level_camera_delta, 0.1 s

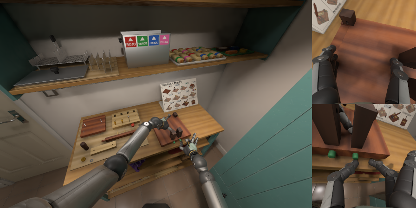R 225 761 426, -10 51 85, 88 -35 31, 24, tips 0 -22 146, 23 101 130, 0 19 146, -23 101 131. L 111 734 562, 50 74 46, 59 10 -80, 126, tips 0 76 145, 23 -74 146, 0 -74 147, -23 -73 147. Base. Head 0 41. Camera 798, 0 66 76, 100 0 0

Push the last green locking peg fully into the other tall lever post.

R502491499501501500503t500499501i500501499m500502500r500502498 L499510499500500502491t500488505i500500500m500500500r500514505 B500500500
